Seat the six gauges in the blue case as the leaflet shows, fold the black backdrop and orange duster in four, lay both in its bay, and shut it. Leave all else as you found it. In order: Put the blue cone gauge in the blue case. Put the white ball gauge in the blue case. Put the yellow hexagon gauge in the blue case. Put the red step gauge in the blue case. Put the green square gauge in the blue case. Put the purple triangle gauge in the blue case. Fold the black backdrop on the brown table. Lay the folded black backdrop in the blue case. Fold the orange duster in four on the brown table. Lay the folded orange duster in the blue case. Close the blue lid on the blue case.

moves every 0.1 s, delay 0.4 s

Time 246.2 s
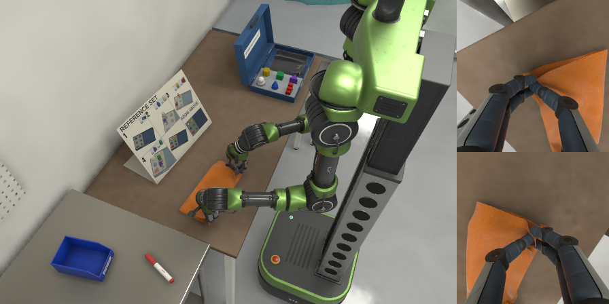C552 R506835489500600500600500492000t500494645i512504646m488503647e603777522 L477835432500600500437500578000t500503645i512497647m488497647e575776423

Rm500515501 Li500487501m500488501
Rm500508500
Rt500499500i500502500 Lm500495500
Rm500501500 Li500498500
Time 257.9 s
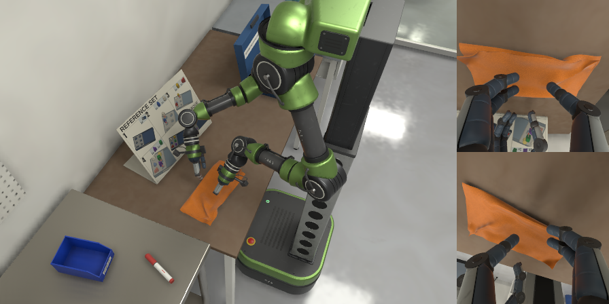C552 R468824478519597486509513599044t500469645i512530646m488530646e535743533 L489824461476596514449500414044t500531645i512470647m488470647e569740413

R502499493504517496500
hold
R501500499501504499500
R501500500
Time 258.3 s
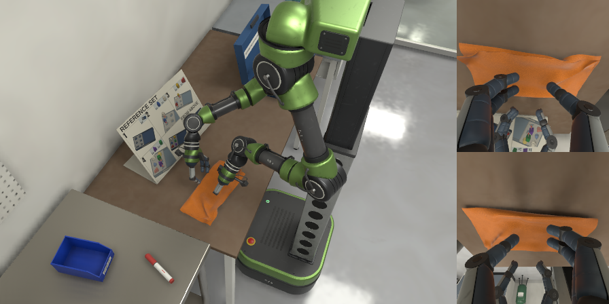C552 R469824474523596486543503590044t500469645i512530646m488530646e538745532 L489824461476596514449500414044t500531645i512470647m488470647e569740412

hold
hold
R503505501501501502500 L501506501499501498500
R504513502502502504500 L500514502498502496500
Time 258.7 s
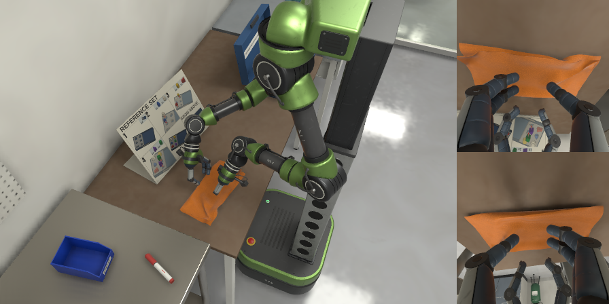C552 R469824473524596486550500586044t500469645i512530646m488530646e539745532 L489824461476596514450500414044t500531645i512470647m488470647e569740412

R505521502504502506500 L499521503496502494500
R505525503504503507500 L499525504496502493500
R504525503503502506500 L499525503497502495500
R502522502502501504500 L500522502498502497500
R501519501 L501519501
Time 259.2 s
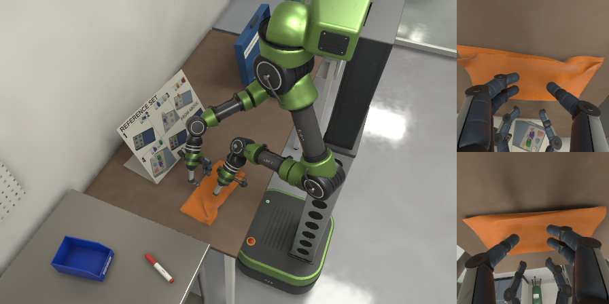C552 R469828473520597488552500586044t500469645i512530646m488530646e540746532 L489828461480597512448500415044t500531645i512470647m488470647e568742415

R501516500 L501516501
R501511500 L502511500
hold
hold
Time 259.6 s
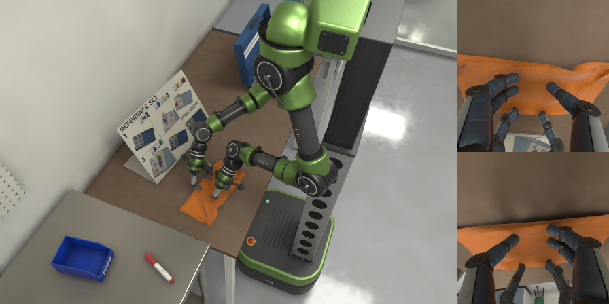C552 R470836474515598491553500585044t500469645i512530646m488530646e541745531 L488836462485598510446500416044t500531645i512470647m488470647e564745420

Rt500505500i500497501m500496500 L501504499t500495500i500503501m500505500
Ri500497501
Rm500496500 Lt500495500m500505500
Rt500505500i500497501m500496500 Lt500495500i500498501m500505500
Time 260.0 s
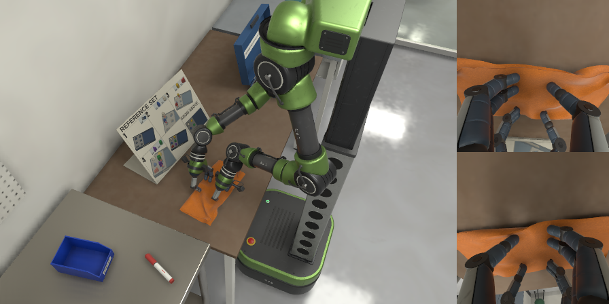C552 R470838474515599491553499585044t500469645i512530645m488530646e539744530 L489838463485598510446501416043t500531645i512472645m488470647e564745420

Rt500505500i500497501m500496500 Lt500495500m500505500
Ri500501501m500496500 Lt500495500m500505500
Rt500505500i500502501m500496500 Lt500495500i500498502m500505500
Rt500505500m500496500 Lt500495500i500498502m500505500
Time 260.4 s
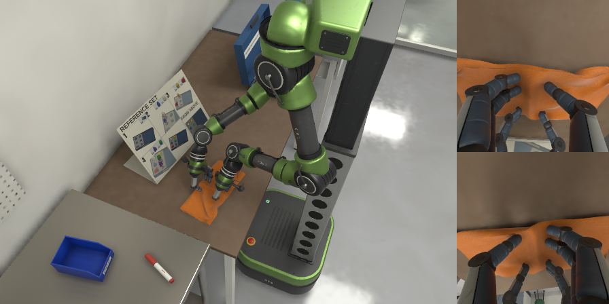C552 R470838474515599491553499585036t500474645i512529645m488526646e539744530 L489838463485598510446501416034t500525645i512472645m488476647e564745420

R502503501m500496500 Lt500495500m500505500
Rt500505500m500496500 Lt500495500i500498502m500505500
Rt500505500m500496500 Lt500495500m500505500
Rt500505500m500496500 Lt500495500m500505500
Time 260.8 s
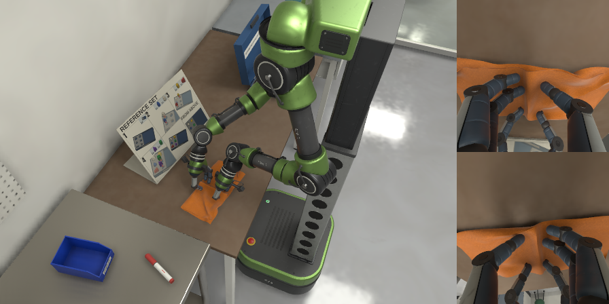C552 R470838474515599491553499585028t500480645i512530645m488521646e539744530 L489838463485598510446501416025t500519645i512472645m488482647e564745420

Rt500505500m500496500 Lt500495500m500506500
Rt500505500m500496500 Lt500494500m500506500
Rt500505500m500496500 Lt500494500m500508499
Rt500505500m500495500 Lt500497499i500499501m500505498
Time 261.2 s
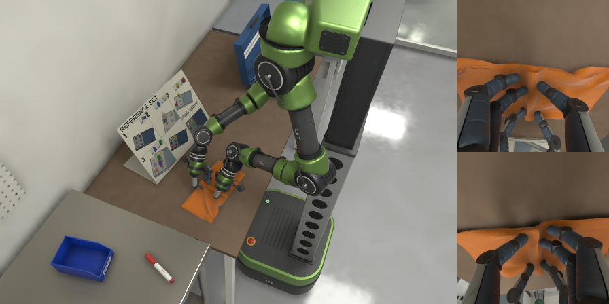C552 R470838474515599491553499585021t500485645i512530645m488517646e539745530 L489838463485598510446501416018t500514646i512472645m488486647e564745420

Rt500505500m500495500 Lt500489495i500506500m500512495
Rt500506500m500494500 Lt500481490i500513498m500518492
Rt500506499m500494499 Lt500477487i500516496m500522490
Rt500506499i500502501m500493499 Lt500480489i500513497
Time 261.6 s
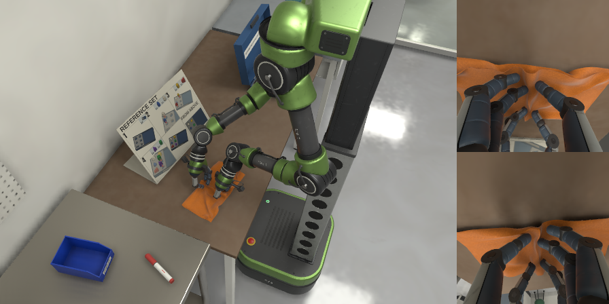C552 R470838474515599491553500585015t500490646i512530645m488514647e539745530 L488838462485598510446501416016t500512647i512471645m488486649e564745420

Rt500502499i500501501m500497499 Li500508498
Rt500509496i500495500m500491497 Lt500488494m500518492
Rt500517491i500488498m500485493
Rt500521487i500484497m500481491
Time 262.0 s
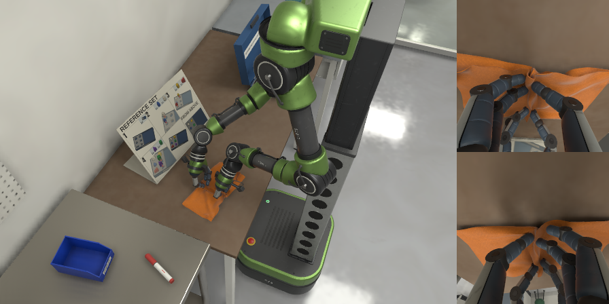C552 R470838474515598491553500585009t500494646i512529646m488511648e539745530 L488838463485598510446500416000t500502641i512482643m488490647e564745420

Rt500520488 Lt500487493
Rm500481492
Li500507499
Lm500519492
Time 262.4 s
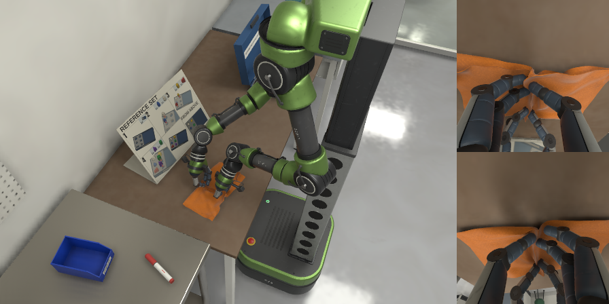C552 R470838474515598491553500585001t500498644i512522645m488511647e539745530 L488838463485598510446500416000t500502641i512482643m488490647e564745420

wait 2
R501496501 L501496499
R501489501 L501489499
R501479501m500480492 L501479499
R500471501 L502472499t500487493i500507498m500519491
R501471501m500479491 L503472500
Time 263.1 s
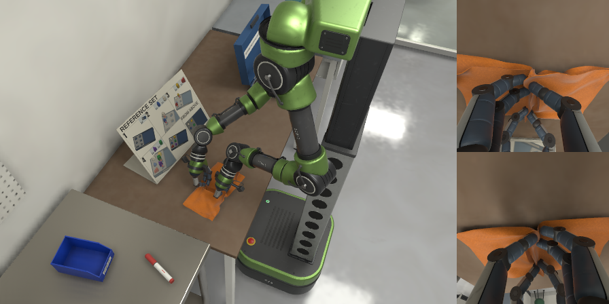C552 R470838474515598491553500585000t500499644i512519644m488512647e540745530 L488838463485598510446500416000t500502642i512482644m488490647e564745420

R501476501 L502477500
R501485501 L502485500t500486493
hold
hold
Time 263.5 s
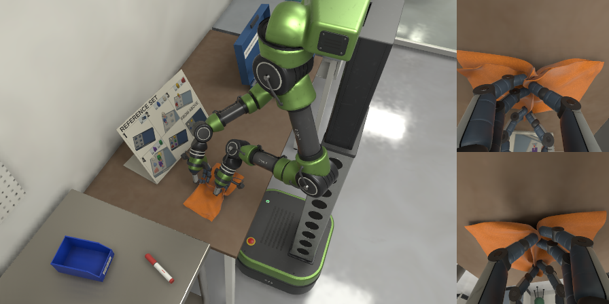C552 R470830474515598491553500585000t500500643i512517644m488512647e544747532 L488830462485598510446500416000t500502642i512483644m488490647e566744418

Lm500520491
Li500508497
hold
hold
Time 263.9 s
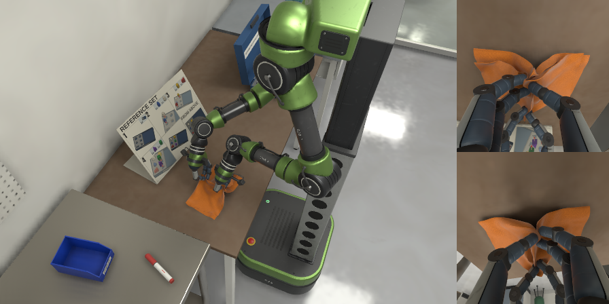C552 R470826474515598491553500585000t500500643i512517644m488511647e545747533 L488826462485598510446500416000t500501642i512483645m488490647e567743417

R499491502498501498500 L502492501501500503500t500486492
R499482502497501495500 L502483500503500505500
R498468502496500493500 L502470500504500507500
R496459504496499494500 L500460502504499507500
R486454513497497496500 L490456513503497505500
R474455523498495498500 L479457525502494502500
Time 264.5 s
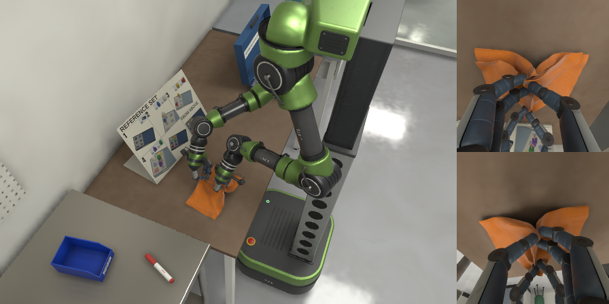C552 R470824474517598489554500584000t500500643i512517644m488512647e544747533 L488824462483598511446500416000t500501642i512483645m488490647e568742416

R464458530500493499500 L469460536502492500500
R460461534502492499500 L465462540502492499500
R461465533505492498500 L465466538505492499500
R465468530508492498500 L469469533507493498500
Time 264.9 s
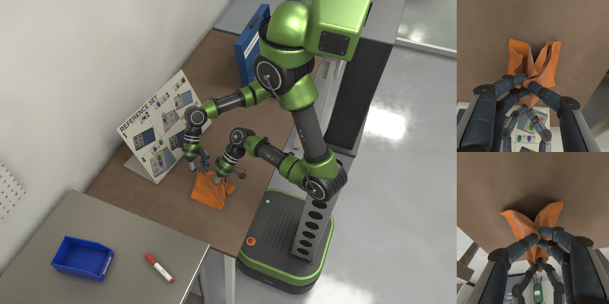C552 R467810477523596486551500586000t500500643i512517644m488511647e541746534 L485810466476596514449500414000t500501642i512483645m488490648e568741413

R473474523509494498500 L477475525508494498500
R481480516508496498500 L485482518507496498500
R490488510505498499500 L492490510505498499500
R496493505 L497495505
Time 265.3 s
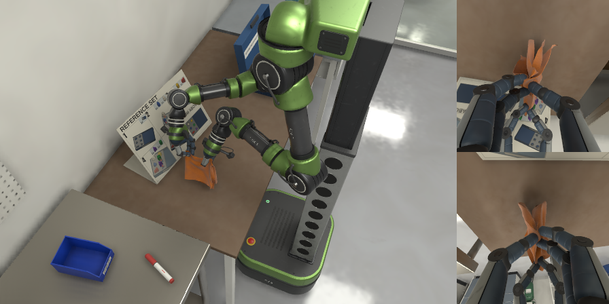C552 R453798488526596492543496590000t500500643i512517644m488511647e529740534 L473798479476596516457505410000t500501642i512483645m488490647e556749426

R500497503501499500500
hold
R501499501
hold
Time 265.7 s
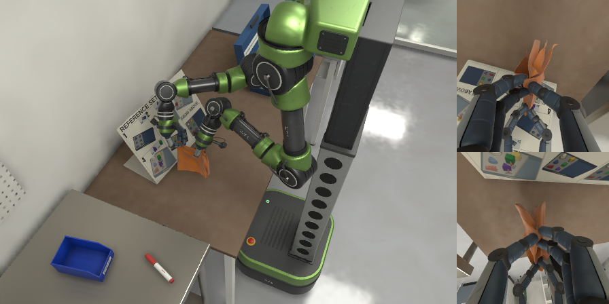C552 R448794492528596500539488591000t500500643i512517644m488512647e522736533 L468793483477595522461512409000t500501642i512483645m488490648e552751431

hold
hold
hold
hold
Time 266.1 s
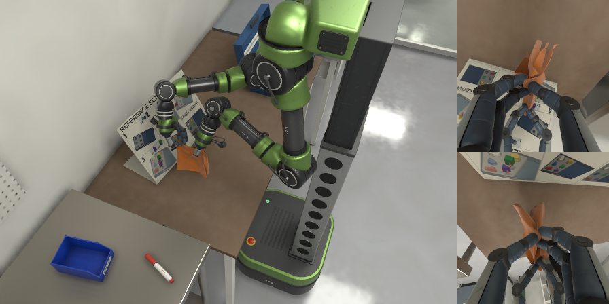C552 R448793492528596501539488591000t500500643i512517644m488512647e522736533 L468793484477595522461512409000t500501642i512483645m488490648e552751431

hold
hold
hold
hold
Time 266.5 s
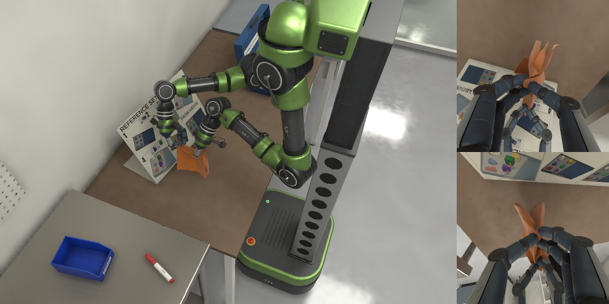C552 R448793492528596501539488591000t500500643i512517644m488512647e522736533 L468793483477595522461512409000t500501642i512483645m488490648e552751431

hold
hold
hold
R501492501 L502492500
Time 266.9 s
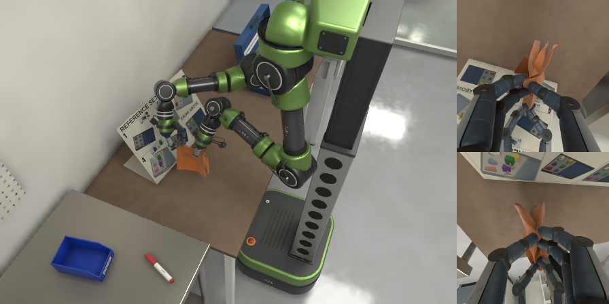C552 R448793492528596501539488591000t500500643i512517644m488512647e522736533 L468793483477595522461512409000t500501642i512483645m488490648e552751431

R501485501 L502485500
R500479501 L502479500
R501479501 L502479500
R501484501 L502485501
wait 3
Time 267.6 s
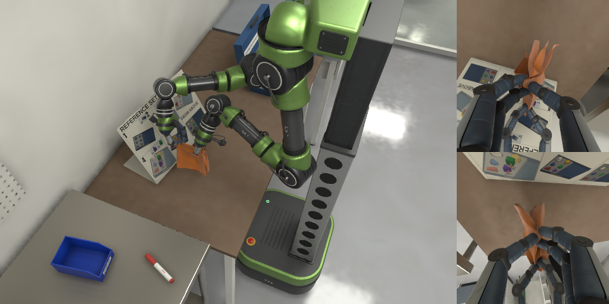C552 R448789492528596501539488591000t500500643i512517644m488512647e522736533 L468789483477595522461512409000t500501642i512483645m488490648e552751432

L502499500
hold
hold
B499497500
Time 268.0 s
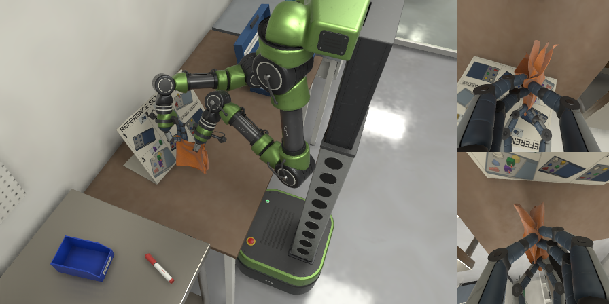C552 R448786492528596501539488591000t500500643i512517644m488512647e522735533 L468786483477595522461512409000t500501642i512483645m488490648e551751432

B496492500
R501499501 B493485500
B491479500
B488474500
B486469500
B483463500
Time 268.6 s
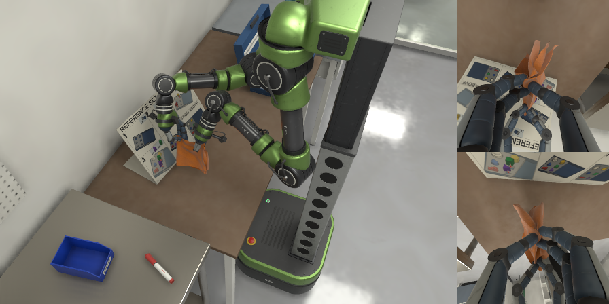C552 R449786493528596501539488591000t500500643i512517644m488512647e523735534 L469786484477595522461512409000t500501642i512483645m488490648e552751433

B481458501
B479453501
B478449500
B476445500
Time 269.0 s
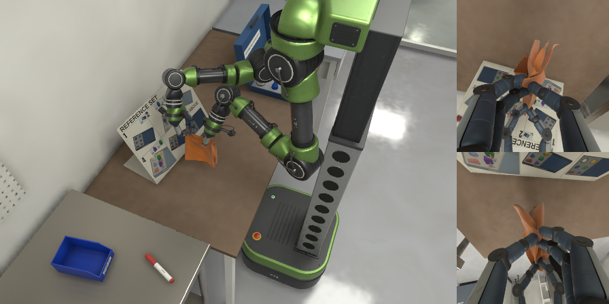C552 R458786501528596501539488591000t500500643i512517644m488512647e532736542 L478786492477595522461512409000t500501642i512483645m488490648e561751441

B474442500
B472439501
B471437501
B470435500
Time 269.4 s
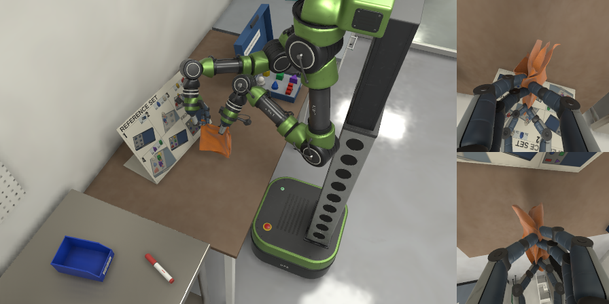C552 R476786518528596501538488592000t500500643i512517644m488512647e552736561 L496786509477595522461512409000t500501642i512483645m488490648e581751460

B470433500
B470432500
B470432501
B470433501
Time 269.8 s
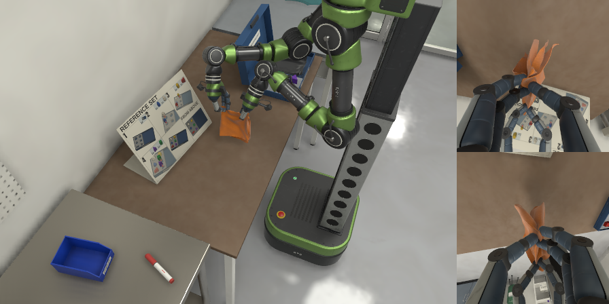C552 R497786537528596501538488592000t500500643i512517644m488512647e574735581 L517786529477595522461512409000t500501642i512483645m488490648e603751480

B470434500
B470435500
B471436500
B472439501
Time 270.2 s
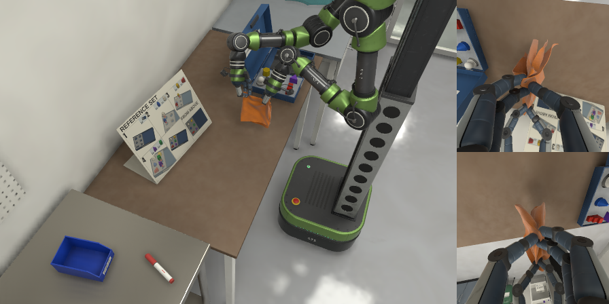C552 R520786559528596501538488592000t500500643i512517644m488512647e597735603 L541786551477595522461512409000t500501642i512483645m488490648e627751502

B474442501
B476445500
B477449500
B479454500
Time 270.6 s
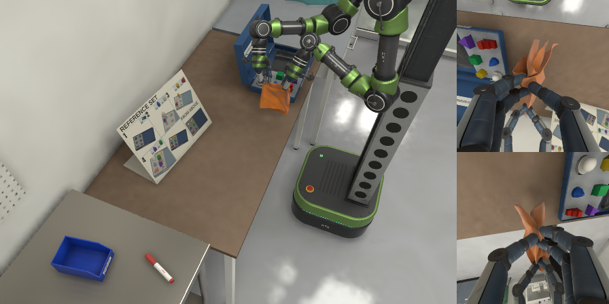C552 R543786580528596501538488592000t500500643i512517644m488512647e619735623 L563786571477595522461512409000t500501642i512483645m488490648e649751522

B481458500
B483463500
B485468501
B488474500
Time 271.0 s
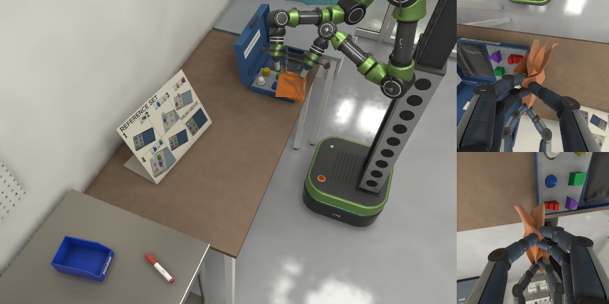C552 R561786597528596501538488592000t500500643i512517644m488512647e636735640 L581786589477595522461512409000t500501642i512483645m488490648e666751539

B491479500
B494485500
B496491500
hold
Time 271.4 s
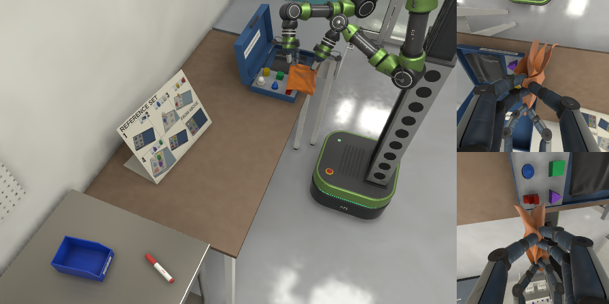C552 R574786608528596501538488592000t500500643i512517644m488512647e648735650 L594786600477595522461512409000t500501642i512483645m488490648e678751550

hold
R501499498
hold
R502499501 L502499501
